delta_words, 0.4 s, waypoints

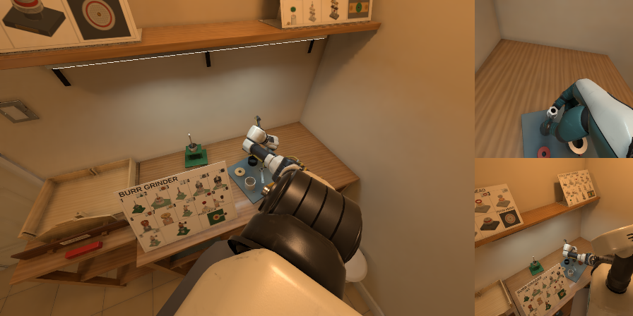R 191 676 697, -2 91 42, 100 0 4, 4, tips 15 33 124, 15 60 126, 7 44 66, -9 41 58, -21 40 53. Base. Head -55 49. Camera 772, 0 75 66, 100 0 0

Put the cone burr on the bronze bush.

R up 28 close 4t501514495i502486495m500500498r499501498l500501498 B500500500
